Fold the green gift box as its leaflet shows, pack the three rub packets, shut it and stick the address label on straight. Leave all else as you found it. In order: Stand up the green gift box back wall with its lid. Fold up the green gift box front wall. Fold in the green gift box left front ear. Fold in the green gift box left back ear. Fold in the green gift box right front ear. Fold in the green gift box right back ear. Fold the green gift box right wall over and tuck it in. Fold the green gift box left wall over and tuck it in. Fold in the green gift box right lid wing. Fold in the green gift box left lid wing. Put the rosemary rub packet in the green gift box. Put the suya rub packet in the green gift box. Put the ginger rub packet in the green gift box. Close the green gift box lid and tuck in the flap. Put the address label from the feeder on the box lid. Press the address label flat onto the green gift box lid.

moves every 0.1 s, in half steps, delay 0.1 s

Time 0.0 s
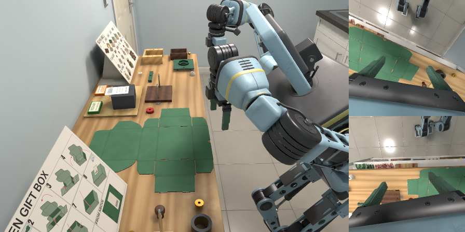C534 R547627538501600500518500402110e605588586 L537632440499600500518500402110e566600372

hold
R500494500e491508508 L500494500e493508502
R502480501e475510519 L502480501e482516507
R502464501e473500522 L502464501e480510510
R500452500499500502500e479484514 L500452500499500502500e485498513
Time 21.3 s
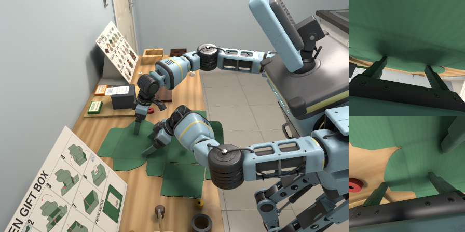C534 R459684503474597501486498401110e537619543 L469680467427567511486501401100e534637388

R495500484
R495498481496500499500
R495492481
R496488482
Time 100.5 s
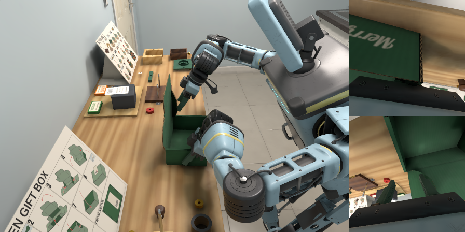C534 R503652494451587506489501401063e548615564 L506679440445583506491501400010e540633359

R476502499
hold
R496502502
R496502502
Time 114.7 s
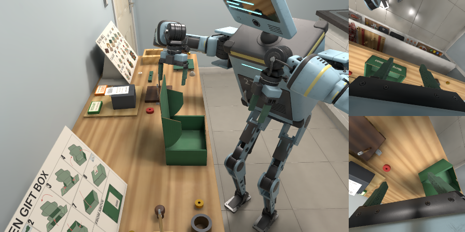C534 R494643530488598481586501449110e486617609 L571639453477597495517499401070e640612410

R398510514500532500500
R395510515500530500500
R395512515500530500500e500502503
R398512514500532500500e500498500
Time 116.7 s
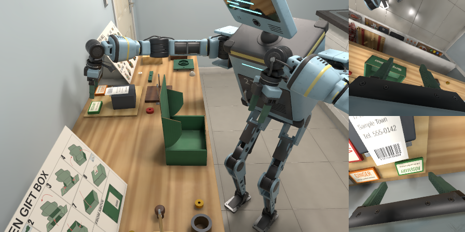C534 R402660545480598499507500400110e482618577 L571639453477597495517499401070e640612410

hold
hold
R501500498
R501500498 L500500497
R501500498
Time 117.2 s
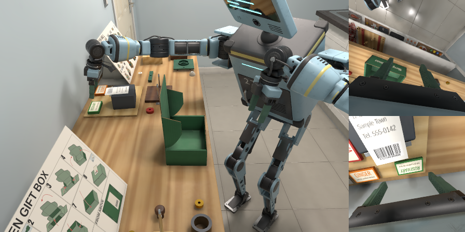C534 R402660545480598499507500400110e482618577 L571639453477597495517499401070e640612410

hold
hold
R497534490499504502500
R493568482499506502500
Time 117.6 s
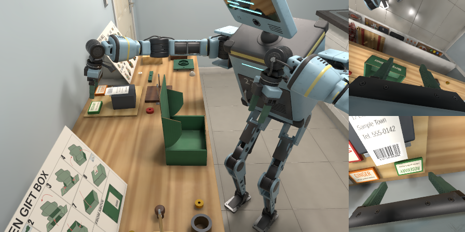C534 R402660545480598499507500400110e482618577 L571639453477597495517499401070e640612410

R492582484500506500500
R496576489 L500500500
R499558494
R500536500
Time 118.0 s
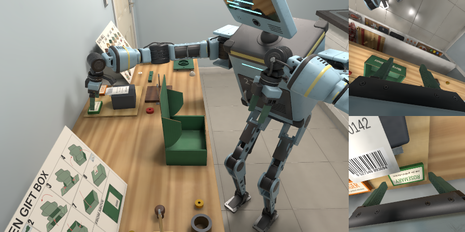C534 R401676542479598499503500400110e482626574 L571639453477597495517499401070e640612410

R500516500
hold
hold
R500500500500500500497
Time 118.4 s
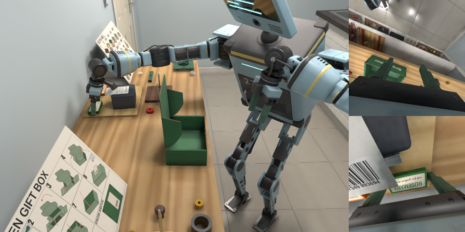C534 R401681542479598499503500400110e483628574 L571639453477597495517499401070e640612410

hold
R500500500500500500497
hold
R500500500500500500497
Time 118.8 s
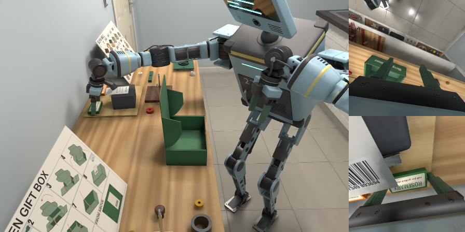C534 R401681542479598499503500400104e483628574 L571639453477597495517499401070e641612410

hold
R500500500500500500497
hold
R500500500500500500497
hold
R500498500500500500497
R500482500e499484504
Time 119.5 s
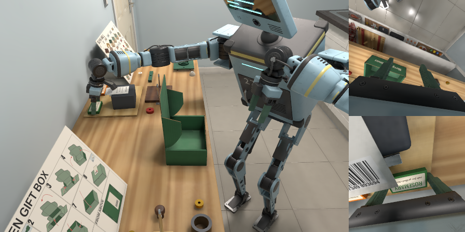C534 R401681542479598499503500400099e483628574 L571639453477597495517499401070e641612410

R500460500
R502426501500502500497
R502402501
R500392500500500500500
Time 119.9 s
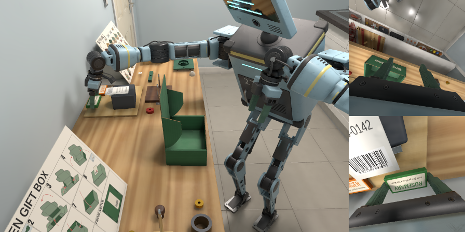C534 R401669542479598499503500400098e482623574 L571639453477597495517499401070e640612410

R504398498
R516428495
R529462495
R534478496
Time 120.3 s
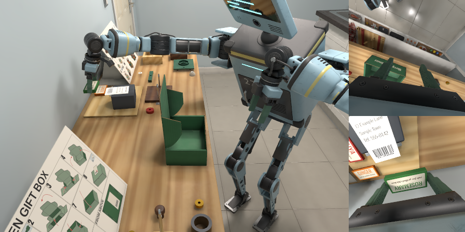C534 R403650541479598499503500400098e483613571 L571639453477597495517499401070e640612410

R537478491
R551484486498500499500e500504558
R568496484
R579502483
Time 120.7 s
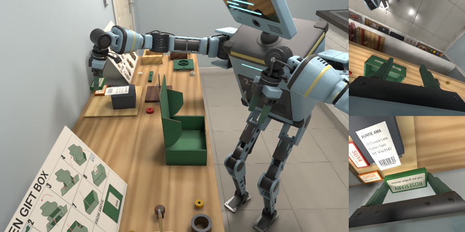C534 R413647539479598499503500400098e482614584 L571639453477597495517499401070e640612410

R592504480498502499500
R601506477
R605506475
R606506474500502497500
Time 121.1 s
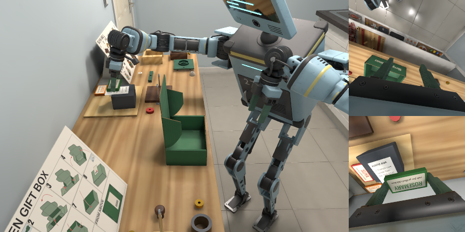C534 R434647535478598500502500400098e483618596 L571639453477597495517499401070e640612410

R606508474e504502518
R605506475500502497500e503498515
R607506476
R607506476500502497500
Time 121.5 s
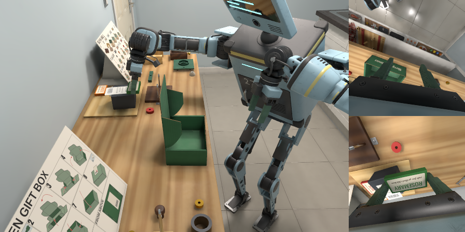C534 R457649530478598500500500400098e484619601 L571639453477597495517499401070e640612410

R606504474498504499500e497498488
R606506474e498482480
R606506474500502497500e497476475
R606504474e496468466
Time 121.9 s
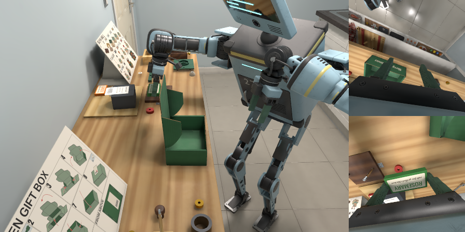C534 R480649525478598500498500400098e483618598 L571639453477597495517499401070e640612410

R608506475500502497500e497470455
R608506475
R608506475500502497500e502464438 Le501500498
R606506471e506460426
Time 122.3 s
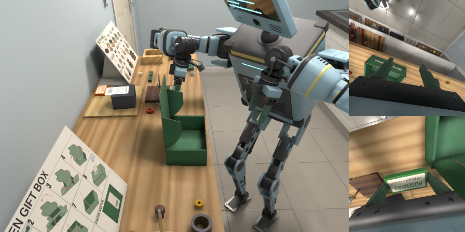C534 R504651520478598500497500400098e483612589 L571639453477597495517499401070e641611410

R601506462501502498500e511458415
R590508449501502498500e519456403
R564510428500504497500e523474402
R534514407e526496401
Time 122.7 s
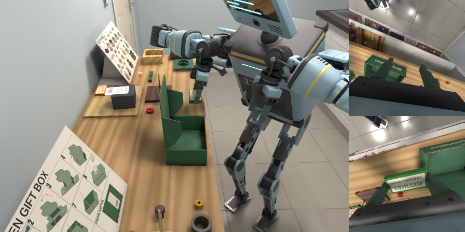C534 R524652510479598502495501400098e486602571 L571639453477597495517499401070e641611410

R507516396498502499500e526502414
R490514396e526510424
R476514398e525516431
R467514399499500502500e527516435
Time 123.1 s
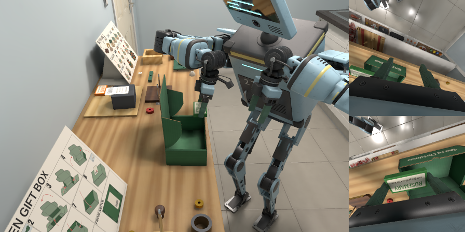C534 R525656488480598502493501400098e491603551 L571639453477597495517499401070e640612410

R459518400e528516441
R460516411e528514448
R475508448e516506472
R489502484
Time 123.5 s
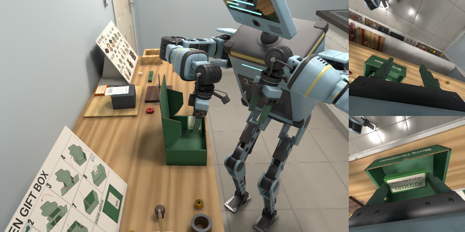C534 R518659468479598502493501400098e498606538 L571639453477597495517499401070e640612410

hold
hold
hold
hold
R498498499
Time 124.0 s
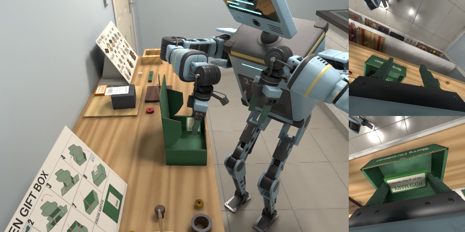C534 R517659467479598502493500400098e498606537 L571639453477597495517499401070e641611410

hold
R500498500
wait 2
R494506501
R473534502
R456568504
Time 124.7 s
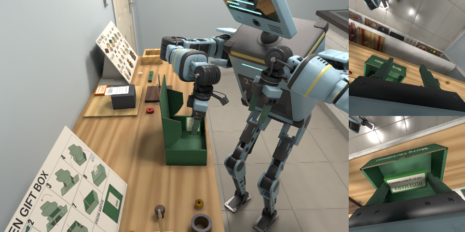C534 R517659467479598501493500400098e498606537 L571639453477597495517499401070e641611410

R466592504501502498500
R486594502
R498570499e499532494
R503538500500498500512
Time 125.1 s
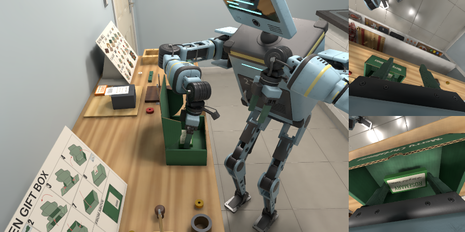C534 R510677468480598502492501400098e495616539 L571639453477597495517499401070e641612410

R502516501
R499512502500500500500
hold
hold
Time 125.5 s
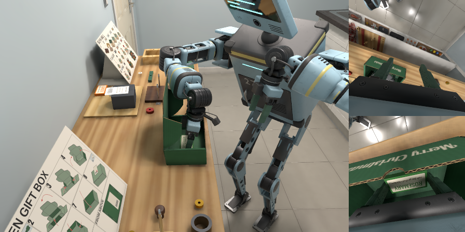C534 R511682468479598502493500400098e495618538 L571639453477597495517499401070e641612410

hold
R498504503
R498488503
R499466502
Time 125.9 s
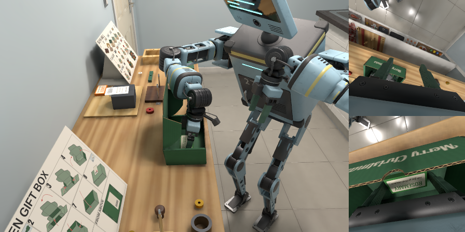C534 R511682468479598501493500400110e495618538 L571639453477597495517499401070e641612410

R510436500
R526416500e511452493
R534410499e515448491
R532416505500500500497e512454497
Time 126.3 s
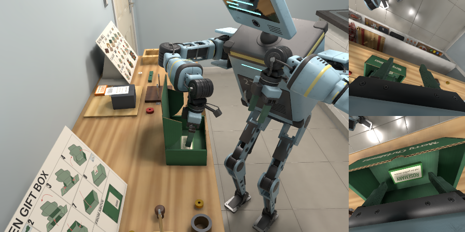C534 R513670468480598502492500400110e496612538 L571639453477597495517499401070e640612410

R533442539e495468519
R538476578501500498497e479480544
R535486595501500498497
R532488599500500500497
